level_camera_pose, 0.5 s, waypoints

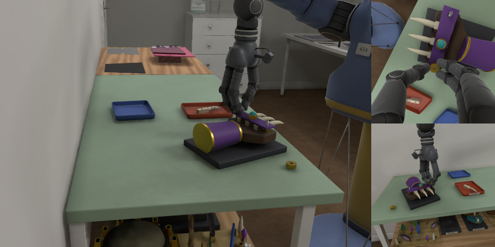R 163 303 998, 0 100 1, -74 1 -67, 13, tips 0 -18 176, 15 17 178, -15 17 178. Camera 1225, 1 34 94, 100 -3 0
R541576499500600501426501433013t500500500i500500500m500500500

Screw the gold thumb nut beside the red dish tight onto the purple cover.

R540576499500600501455501411015t500498500i500502500m500501500
